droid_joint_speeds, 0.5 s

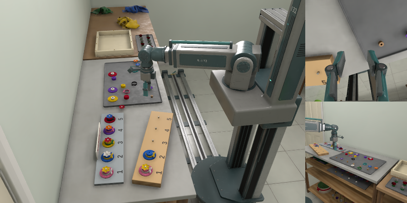R joints 23 85 5 5 0 -85 -2, 479 -184 96, 0 1 -100, -37 -93 -1, 45. Torso joints 656. Base. Camera 602 1054 944, -10 -80 -59, -99 13 0

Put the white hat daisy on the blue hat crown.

[0.47, 0.01, 0.031, 0.031, 0.00, -0.01, -0.45, 0.53, 0.000, 0.000, 0.000, 0.000]
